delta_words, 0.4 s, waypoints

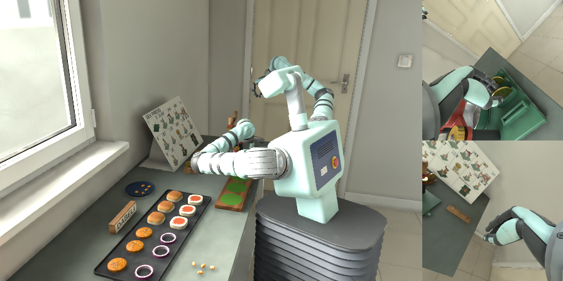R 262 442 1842, 0 100 0, -91 0 42, 5, tips 12 31 105, 18 48 105, 3 48 105. L 201 675 1568, 1 100 6, -26 7 -96, 17, tips 13 -24 104, 18 -54 105, 4 -54 105. Base. Camera 1531, 0 36 93, 100 -1 0

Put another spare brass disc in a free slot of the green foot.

R left 1 tipaway 0 open 1t500500500i500500500m500501500 L left 8 up 39 near 9 tipaway 0 open 2t500501500i500499500m500500500 B500500500
